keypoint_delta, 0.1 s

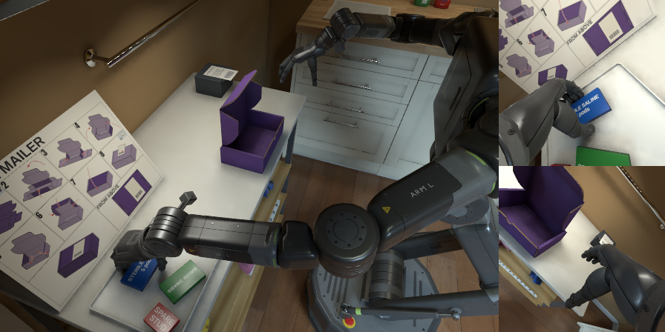R 178 580 1000, -5 100 0, -99 -5 10, 96, tips 15 -9 124, 21 102 125, 4 103 126, -13 103 121, -27 101 104. L -226 700 389, 0 100 0, 94 0 -35, 65, tips 15 -7 124, 21 -86 125, 4 -87 125, -12 -86 122, -27 -87 110. Base. Camera 1539, 1 70 71, 100 -2 0

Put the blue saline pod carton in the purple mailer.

R500500500496500500504500499t500501500i500500500m500500500r500500500l499502500 L500500500493500502507500497t500495500i500505500m500505500r500505500l500500499 B500500500
